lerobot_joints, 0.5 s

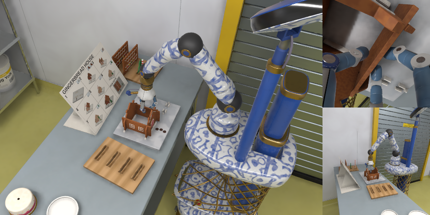R joints -17 30 -21 118 25 36 67, 465 8 83, 1 6 -100, 1 -100 -6, 24, tips 0 -21 147, 17 10 146, -17 10 147. Torso joints 496. Base. Camera 5 1003 1313, 23 -62 -74, -93 -38 3
{"j1.pos": -16.6, "j2.pos": 30.3, "j3.pos": -21.0, "j4.pos": 117.9, "j5.pos": 24.7, "j6.pos": 35.5, "j7.pos": 67.4, "grip.pos": 17, "thumb_x.pos": 0.0, "thumb_y.pos": -20.9, "thumb_z.pos": 146.7, "index_x.pos": 16.8, "index_y.pos": 10.1, "index_z.pos": 146.3, "middle_x.pos": -17.3, "middle_y.pos": 10.3, "middle_z.pos": 146.5, "t1.pos": 496.3, "forward.pos": 0.0, "left.pos": 0.0, "turn_left.pos": 0.0}

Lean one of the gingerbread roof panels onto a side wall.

{"j1.pos": -19.4, "j2.pos": 24.7, "j3.pos": -24.2, "j4.pos": 116.6, "j5.pos": 20.4, "j6.pos": 42.0, "j7.pos": 71.4, "grip.pos": 17, "thumb_x.pos": 0.0, "thumb_y.pos": -21.6, "thumb_z.pos": 146.4, "index_x.pos": 17.1, "index_y.pos": 10.6, "index_z.pos": 146.0, "middle_x.pos": -17.3, "middle_y.pos": 10.1, "middle_z.pos": 146.7, "t1.pos": 496.2, "forward.pos": 0.0, "left.pos": 0.0, "turn_left.pos": 0.0}
